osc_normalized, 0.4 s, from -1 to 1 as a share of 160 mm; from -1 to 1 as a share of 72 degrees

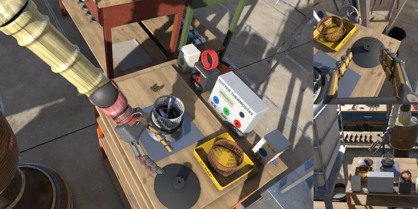R 689 -194 898, 56 -49 -67, -66 -75 0, 75. Camera 527 -495 1580, 22 59 -78, 97 -24 10

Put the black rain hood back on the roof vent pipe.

[0.151, -0.176, -0.215, 0.001, 0.001, -0.035, 0.05]
